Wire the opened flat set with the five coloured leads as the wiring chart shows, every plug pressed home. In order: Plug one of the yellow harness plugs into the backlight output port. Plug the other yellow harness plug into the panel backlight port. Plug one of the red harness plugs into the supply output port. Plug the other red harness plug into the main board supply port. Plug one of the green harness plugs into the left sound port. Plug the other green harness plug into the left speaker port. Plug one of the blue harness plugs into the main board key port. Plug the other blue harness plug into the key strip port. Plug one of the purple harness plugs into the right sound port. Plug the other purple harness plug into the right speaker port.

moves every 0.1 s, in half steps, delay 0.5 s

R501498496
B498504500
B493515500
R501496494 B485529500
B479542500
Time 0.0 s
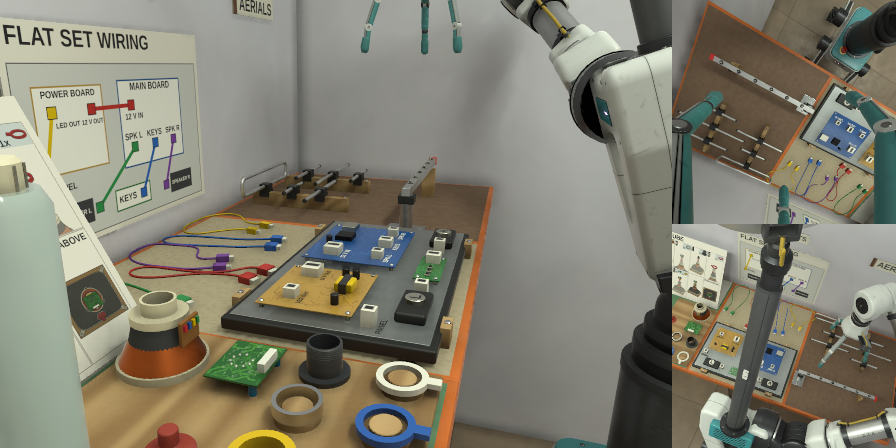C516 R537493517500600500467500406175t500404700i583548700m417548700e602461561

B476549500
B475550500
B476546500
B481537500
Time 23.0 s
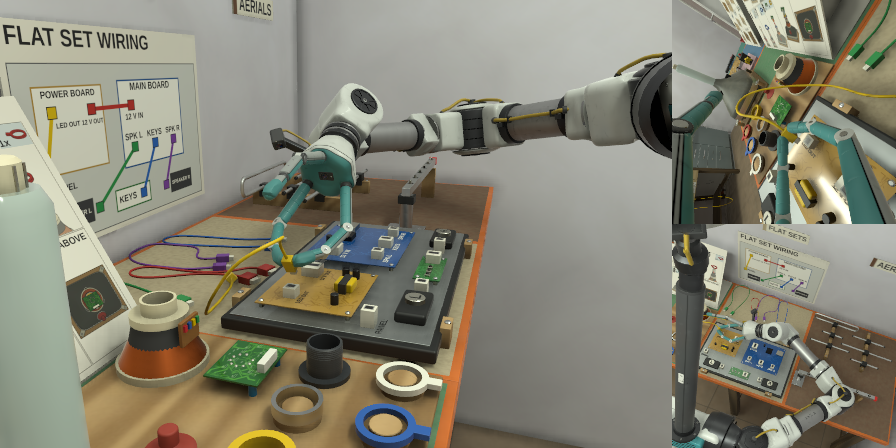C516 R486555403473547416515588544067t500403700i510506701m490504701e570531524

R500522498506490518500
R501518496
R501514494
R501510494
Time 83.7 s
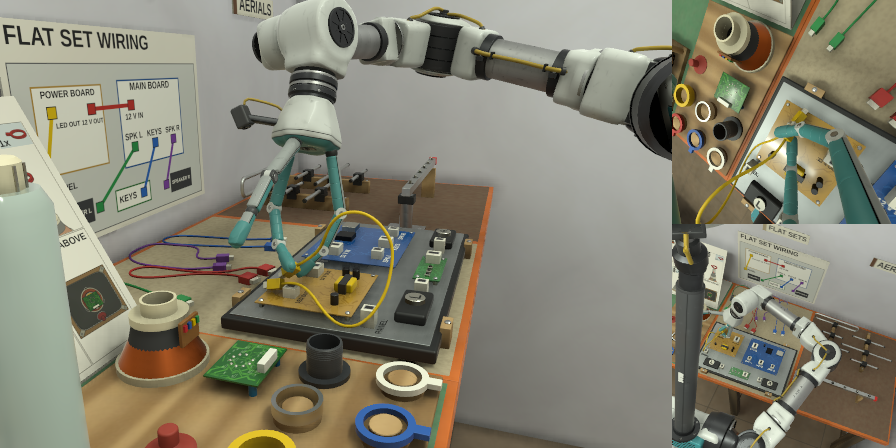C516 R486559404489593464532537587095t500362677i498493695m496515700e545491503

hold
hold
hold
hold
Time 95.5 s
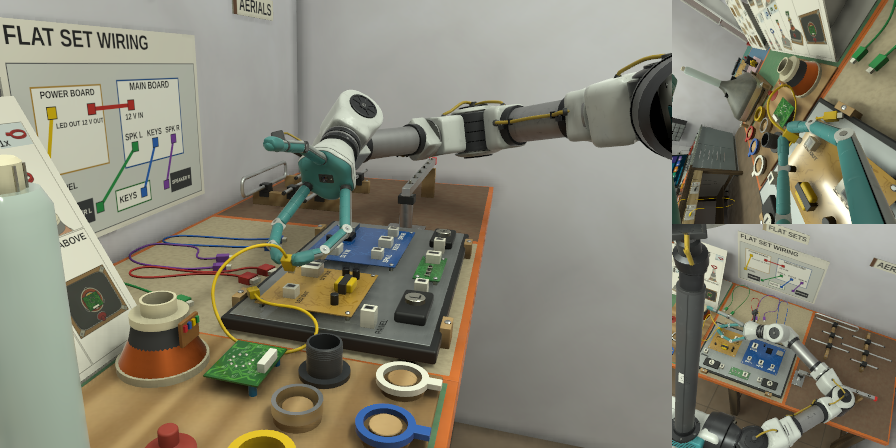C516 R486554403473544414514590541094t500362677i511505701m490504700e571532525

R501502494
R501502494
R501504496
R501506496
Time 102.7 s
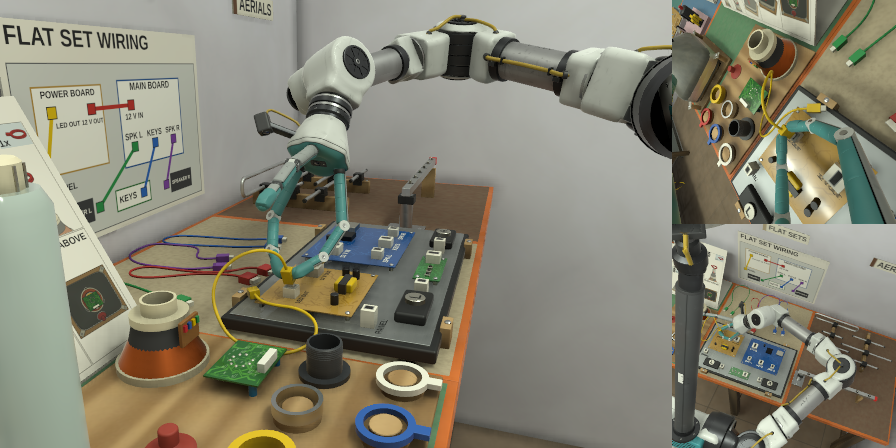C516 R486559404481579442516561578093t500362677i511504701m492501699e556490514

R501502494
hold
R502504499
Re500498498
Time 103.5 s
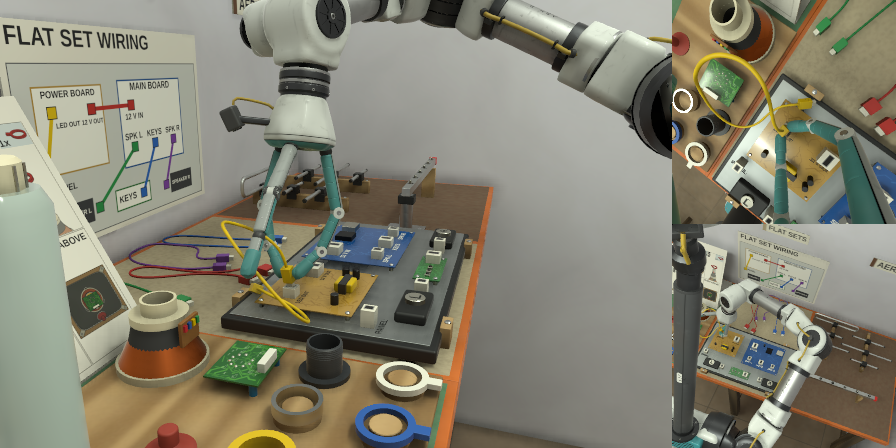C516 R486560404493598480522521595093t500362677i512505701m492499699e544471488

hold
hold
hold
hold
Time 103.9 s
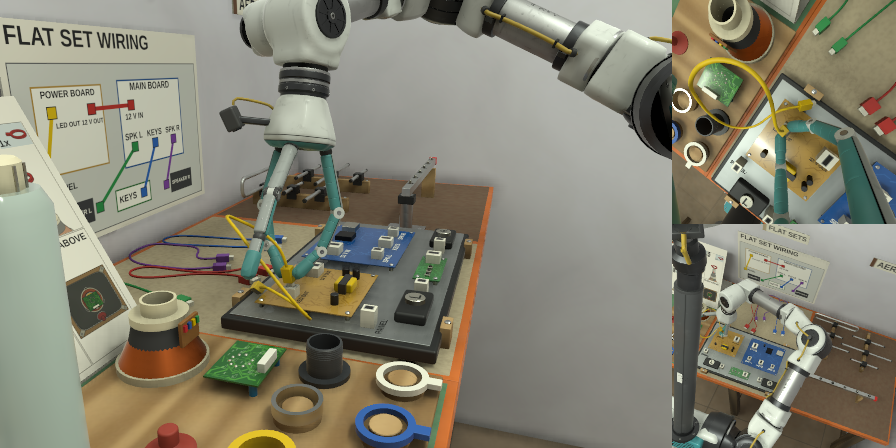C516 R486560404493598481522520595093t500362677i511505701m492499699e544469488

hold
hold
hold
hold
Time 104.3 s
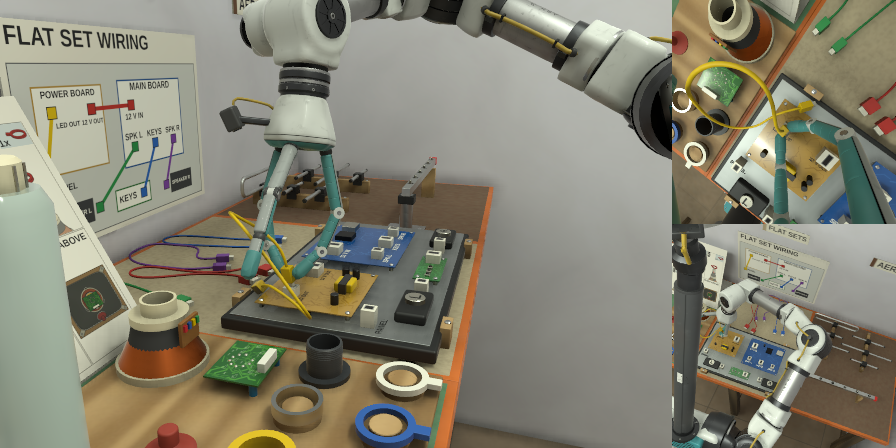C516 R486560404493598481522520595093t500362677i511505701m492499699e544469488

hold
hold
hold
hold
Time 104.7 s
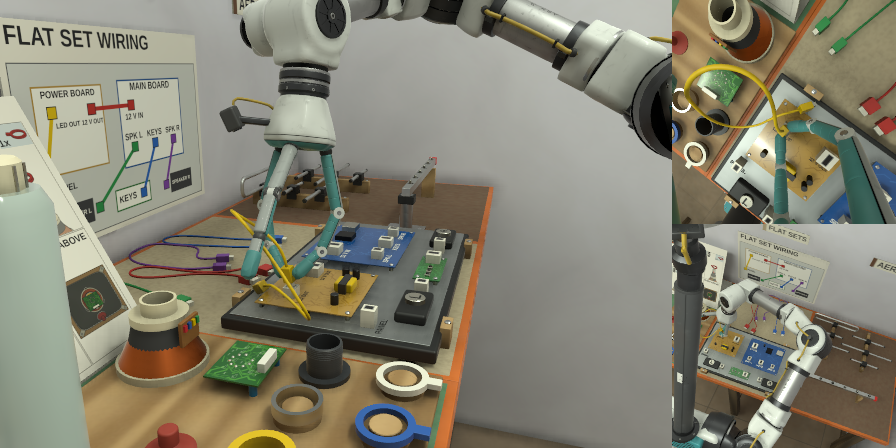C516 R486560404493598481522520595093t500362677i511505701m492499699e544469488

hold
hold
hold
R502502499500510500500
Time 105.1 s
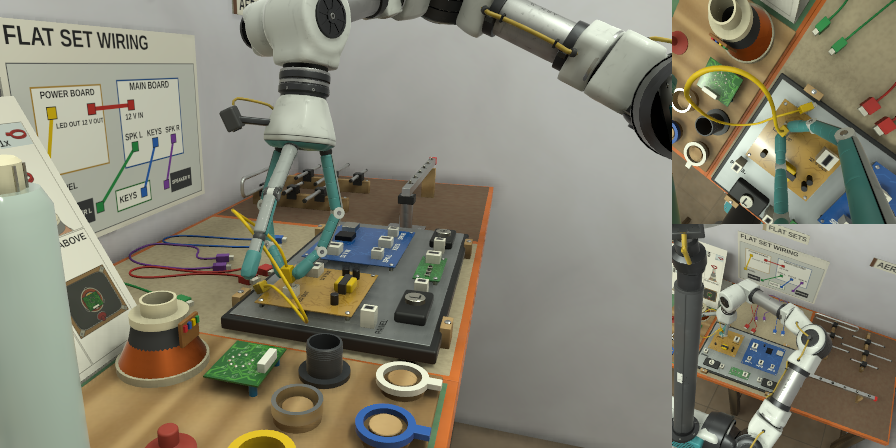C516 R486560404493598481522520595093t500362677i511505701m492499699e544469488

R502502499500518500500
R503502497500526500500
R503504497500528500500
R503504497500530500500
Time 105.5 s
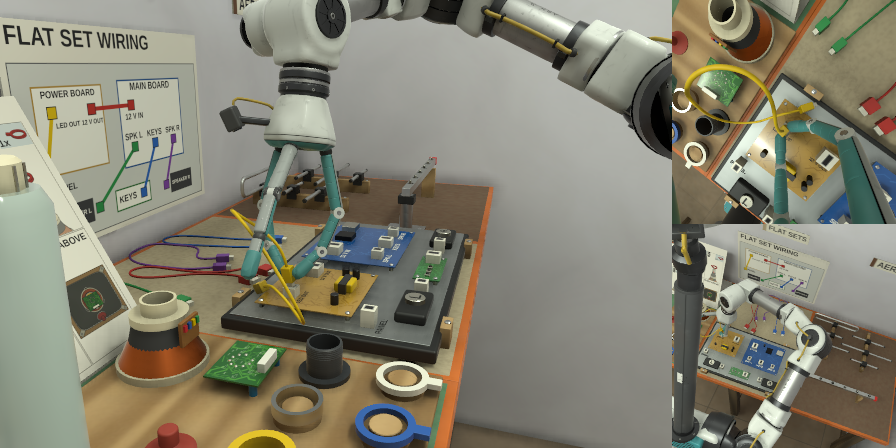C516 R486560404493598481522520595093t500362677i511505701m492499699e544469488

R502504499500528500500
R502504499500520500500
Ri495500498
Ri491500497m514503496
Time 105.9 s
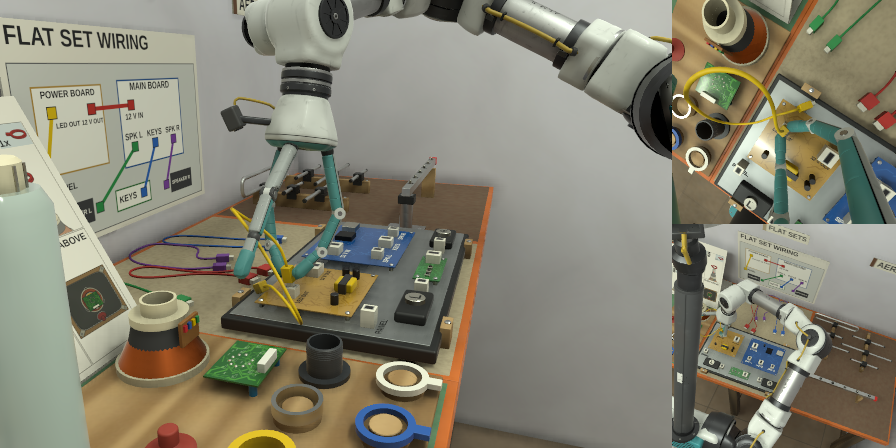C516 R486560404491598482529520594093t500362677i511505701m492499699e545468487

Ri487500496
R500502498i480500494m513503497
Ri479502494
Ri479502494
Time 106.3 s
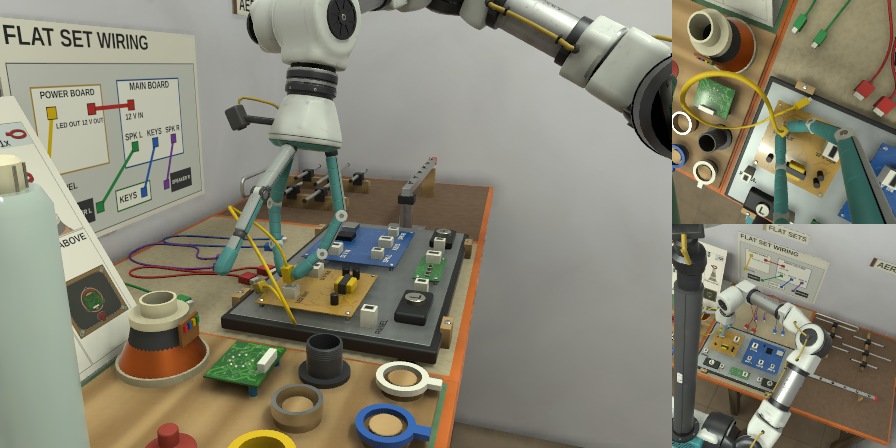C516 R486560404488598483542520588093t500362677i511504701m491499699e546465486

hold
hold
R505502497500492506500
R507504498500482515500
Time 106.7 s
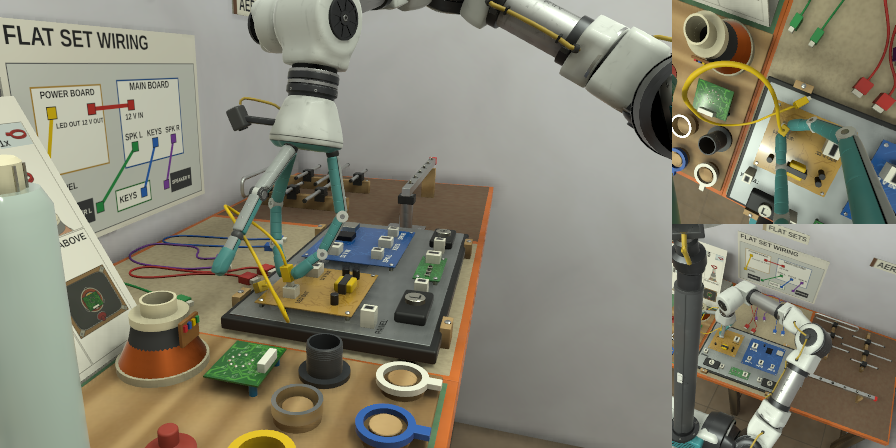C516 R486560404488598484544520588093t500362677i513505701m492499698e546465486

R509504498501474521500
R511502497500470523500
R511500499502470523500i506489501
R511498497503472521500i513493503
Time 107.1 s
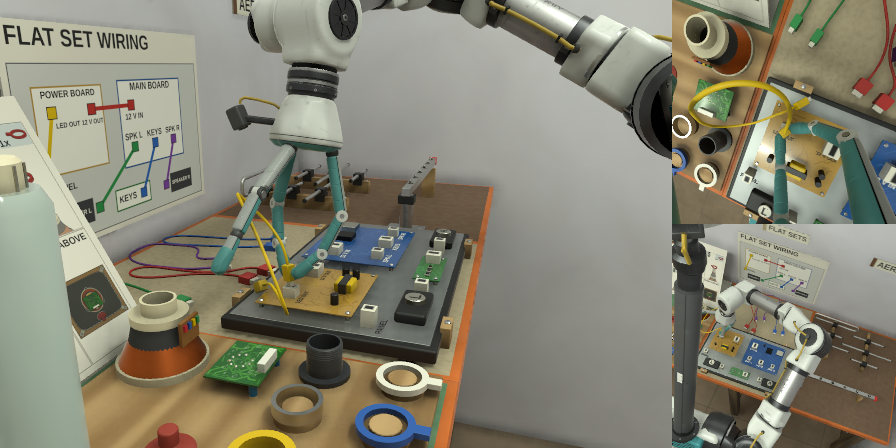C516 R486560404488598484544520587094t500362677i510509700m492499698e546465486

R507498496502480517500i512493503
Ri503495500
hold
Ri499497499
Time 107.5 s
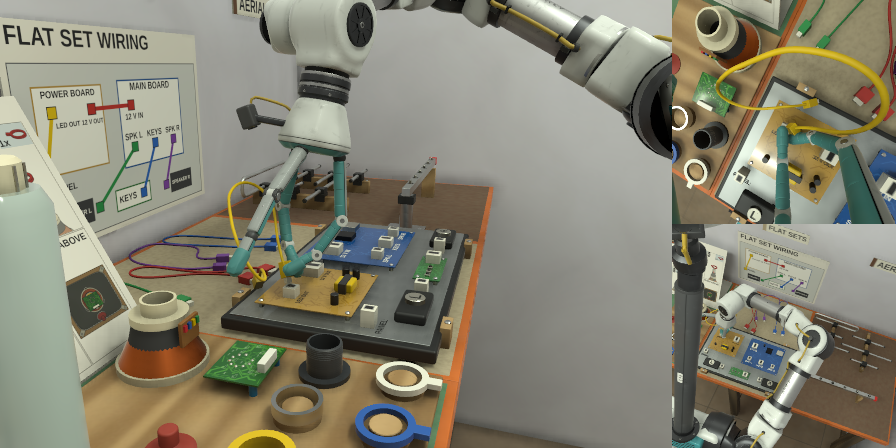C516 R487560404481597483532523592091t500362677i495511696m505498694e548465488

hold
hold
hold
hold
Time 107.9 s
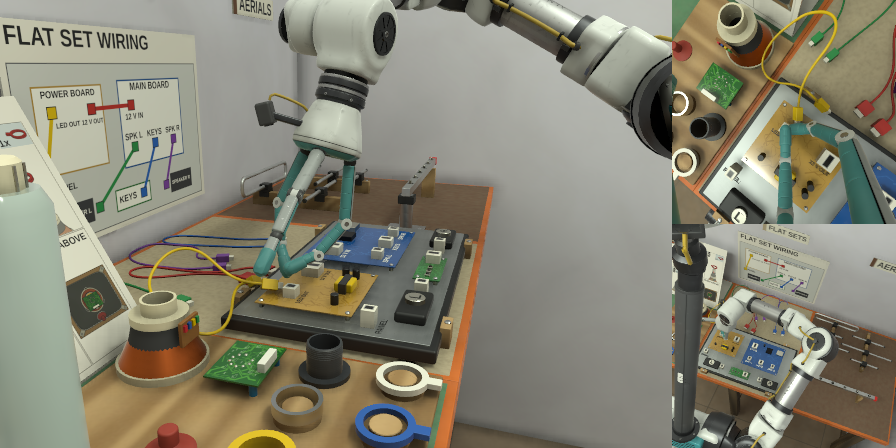C516 R487560404474595481518524595092t500362677i509507700m507498694e550464491

hold
Ri509502499m487505504
hold
Rm487505503
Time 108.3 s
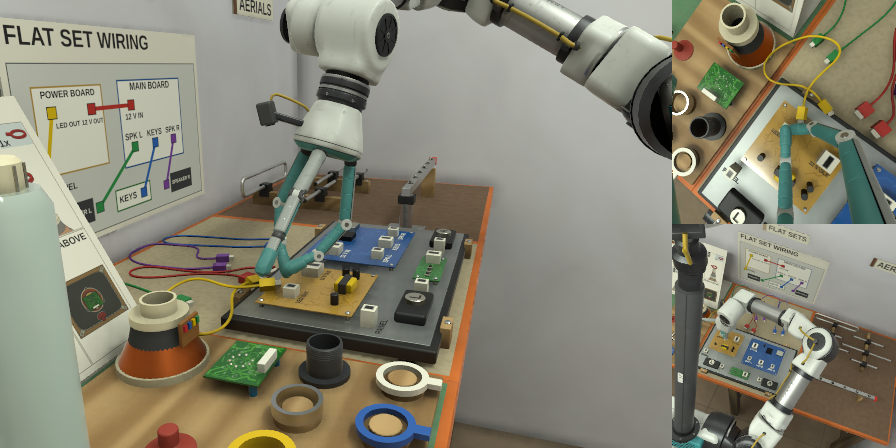C516 R487560404474595480518525595092t500362677i509508700m507498694e550464491

Ri502501500m489506502
Rm489506502
hold
hold
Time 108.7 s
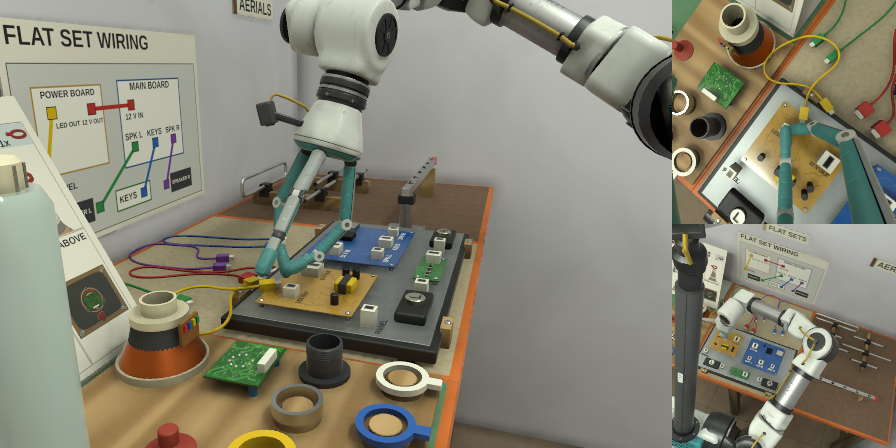C516 R487560404474595480518525595091t500362677i511508700m504500695e550464491

hold
hold
R496484501500512494500
R491470502497526489500
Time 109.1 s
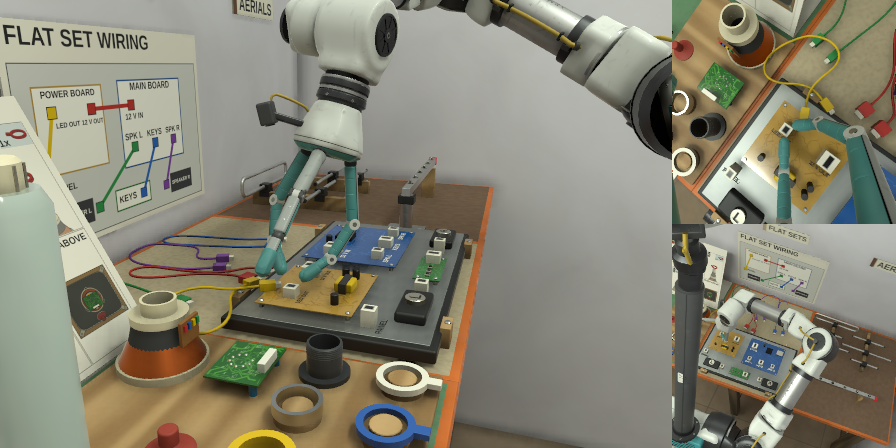C516 R487560404474595480518525595103t500362677i517510699m487508699e550464491

R485464502496544483500e496484476
R479470503495558478500e492480467
R476478504498566475500
R474484504498570475500
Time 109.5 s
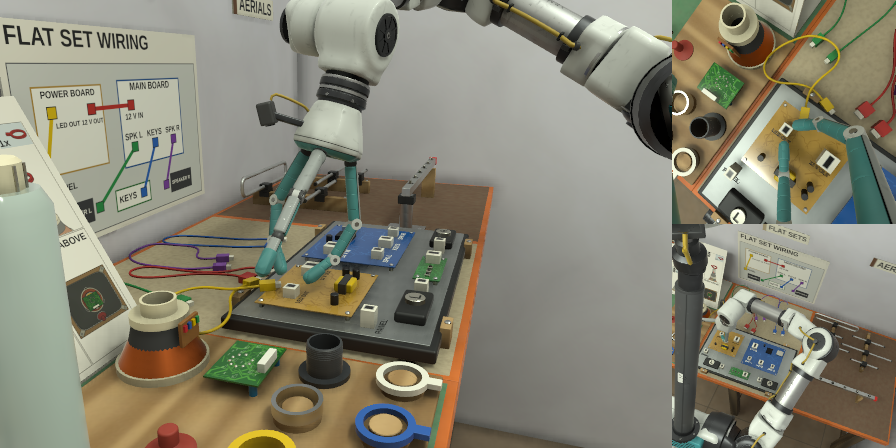C516 R487560404474595480518525595105t500362677i517510699m483510699e550464491

R474488504500572475500
R474492506500574475500
R474492504502574478500
R474494506504574478500
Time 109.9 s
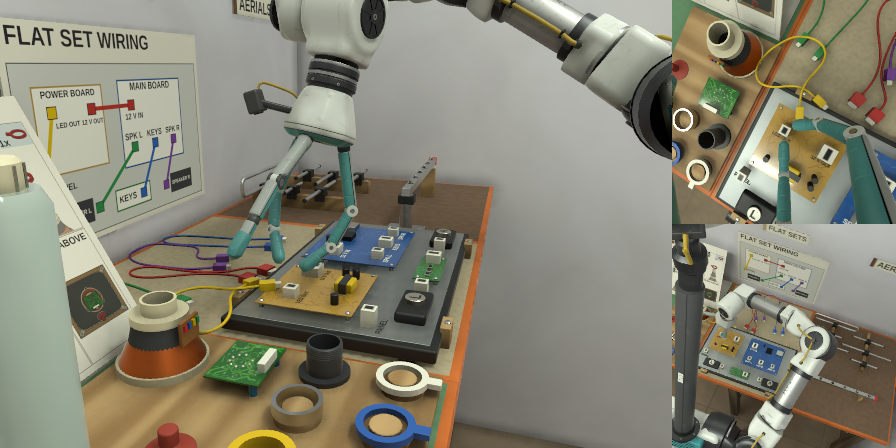C516 R486556405478596483537524590105t500362677i517510699m483510699e550461488

R474496504507574481500e477498445
R472502505509574482500e476502442
R474514506508564486500
R476526504507552487500
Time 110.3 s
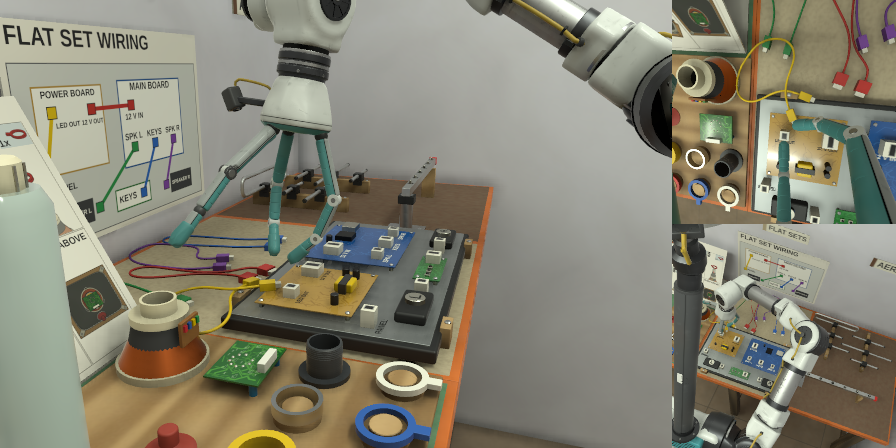C516 R482555406487599489571517568105t500362677i517510699m483510699e547459480

R483524504504534493500e474528479
R492514500503518497500e482522489
R498504500
hold
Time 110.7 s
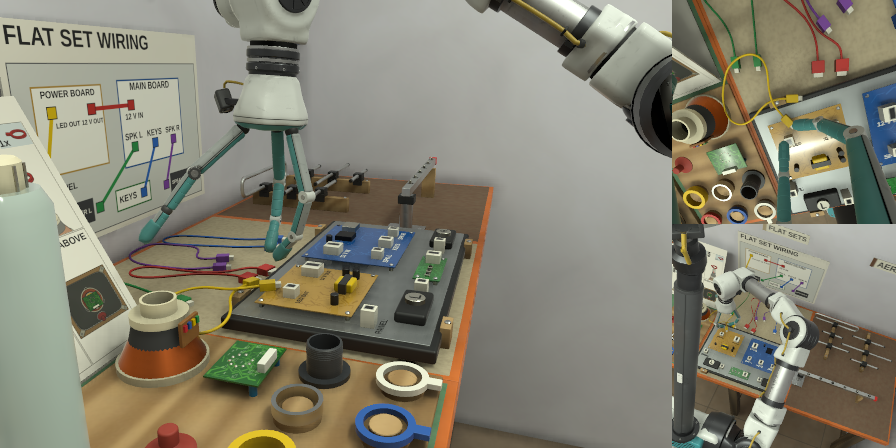C516 R478554408495600496594506534105t500362677i517510699m483510699e543459472

hold
hold
R498516493502496492500
R497530489503494486500
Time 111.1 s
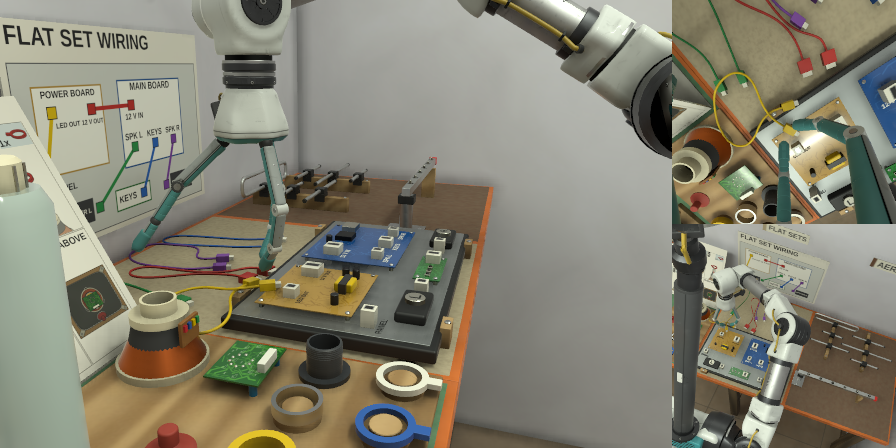C516 R475558409500600499599500512105t500362677i517510699m483510699e540461467

R497540489503494486500
R498534491
R501524496501498496500
R503514497
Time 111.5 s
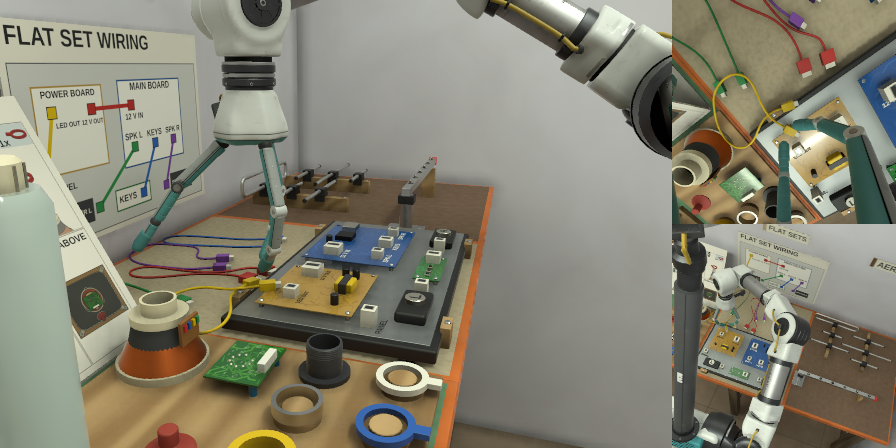C516 R475558409500600499599500511105t500362677i517510699m483510699e540461467

hold
hold
hold
hold
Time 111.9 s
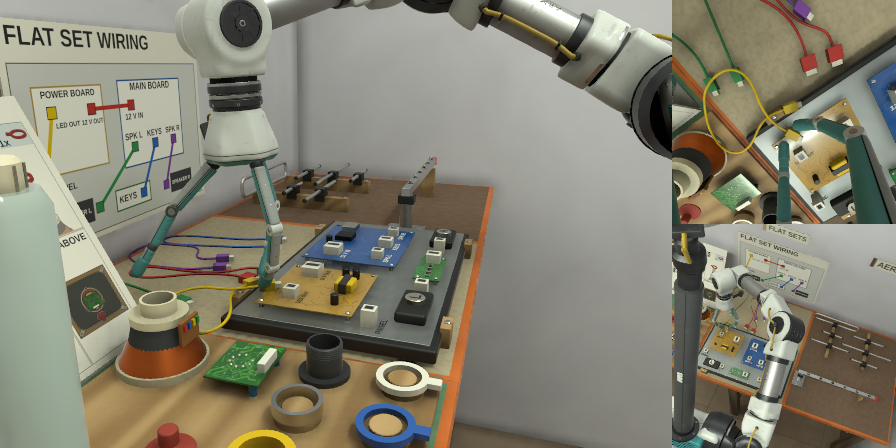C516 R475564408507600501599493514105t500362677i517510699m483510699e536466464

Ri492496500m508495500
hold
Ri492496500m507496500
Ri493496499m506498499
Ri490495499m509497499
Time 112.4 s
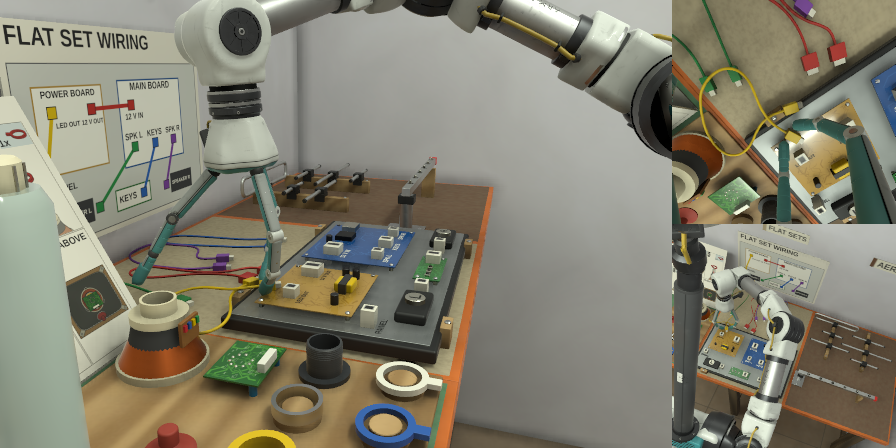C516 R475565408507600501599493514105t500362677i517510699m483510699e535468464

Ri489496498m512497498
Ri486496496m514497496
R500500498i484497494m516498494
Ri484499495m516499495
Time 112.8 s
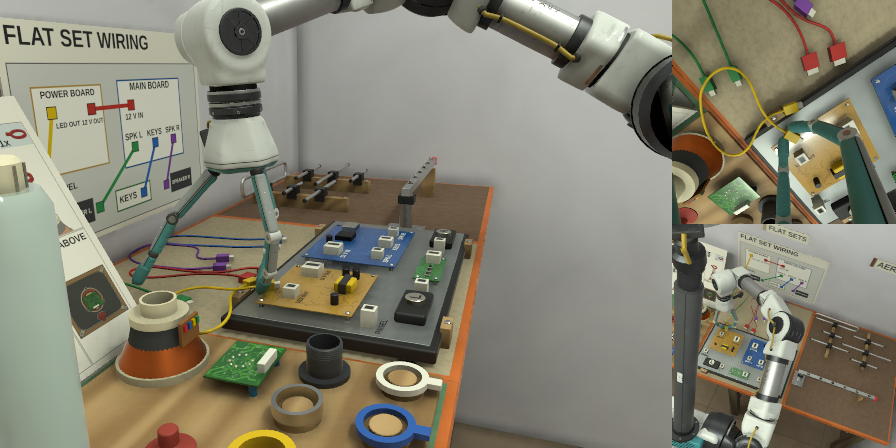C516 R475565408507600501599493514096t500362677i512506700m489505700e535468464

hold
hold
R502484499495496503500
R504470499491488504500
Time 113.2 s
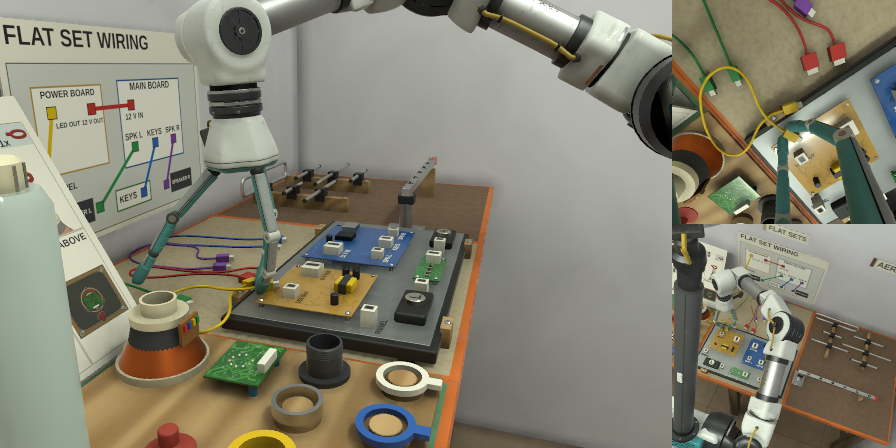C516 R475565408507600501599493514094t500362677i511504701m490504701e535467464

R508462500479478509500
R512464501472468513500
R514472503464462518500
R514478503462458521500
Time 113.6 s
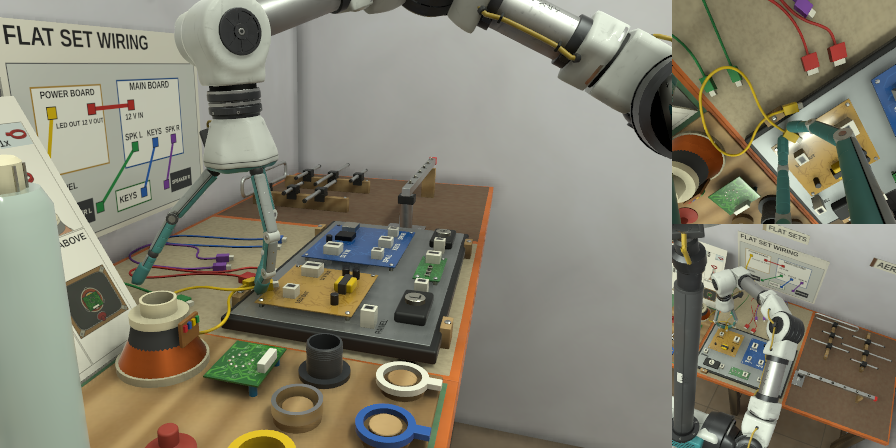C516 R475565408507600501599493514094t500362677i511504701m490504701e535468464

R516480500461458523500
R516482500462458525500
R519484499464460528500
R517486498465460530500e538558594
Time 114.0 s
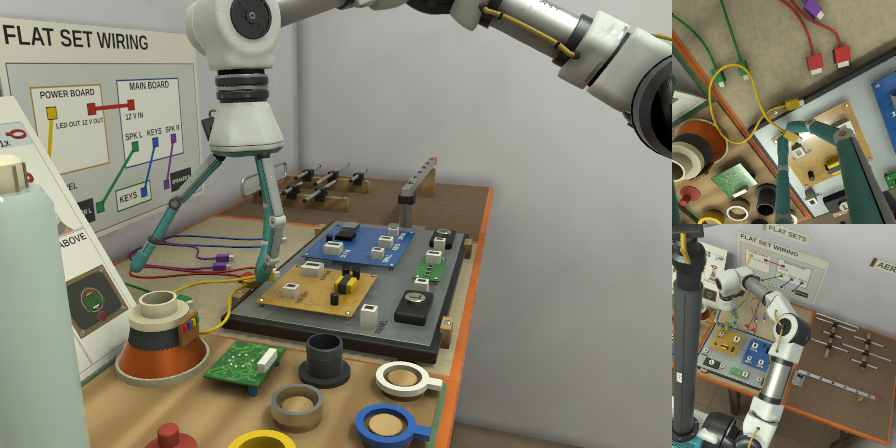C516 R476561407504600493597498523094t500362677i511505701m490504701e538466471

R517488498465462532500e540566593
R519490499466462535500
R519492499466464537500
R519492499467464539500
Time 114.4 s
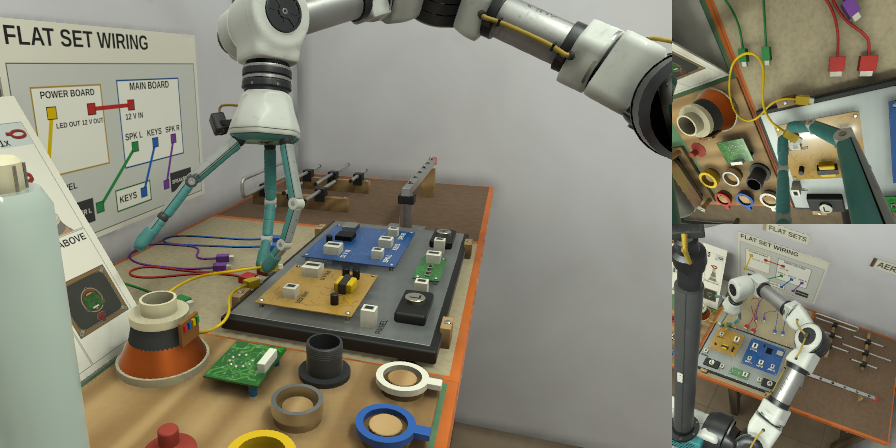C516 R477558407496596473589516543094t500362677i511505701m490504701e543471488

R519492497469466541500
R522494495468468543500
R522494495470470544500
R522496495470472546500
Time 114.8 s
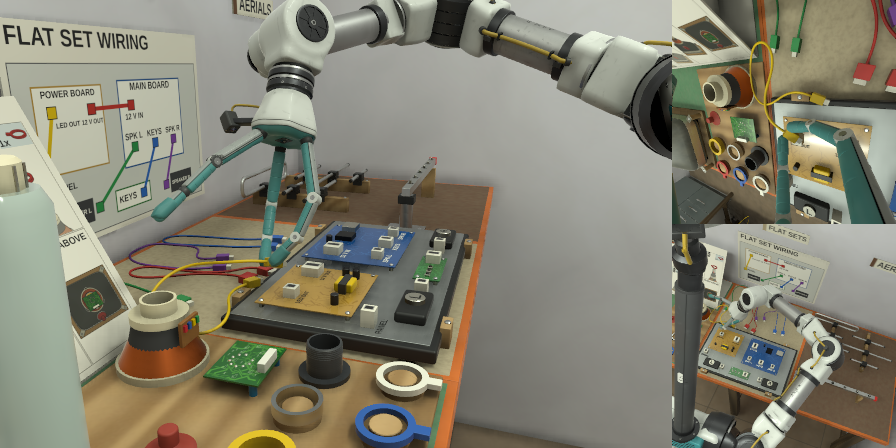C516 R479556405488588453573540556094t500362677i511505701m490504701e550480503

R522504493472474544500
R522512493475478541500
R516512494484486531500
hold
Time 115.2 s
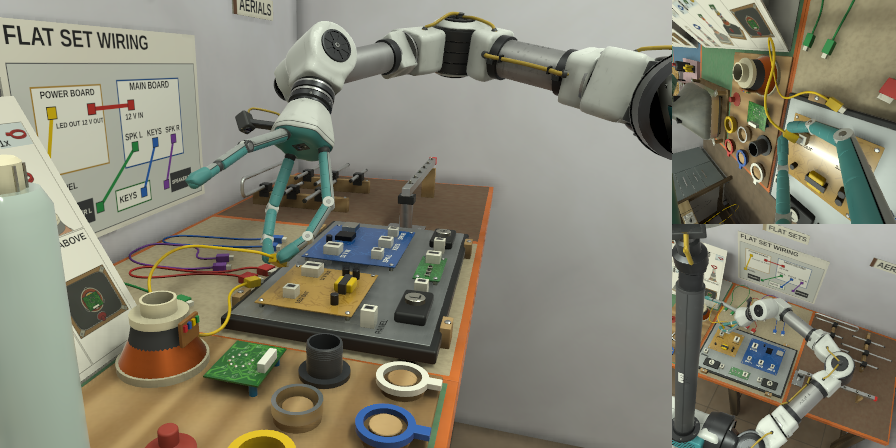C516 R482554404481575436550563559094t500362677i510505701m490504701e557493515

R505500497
hold
hold
hold
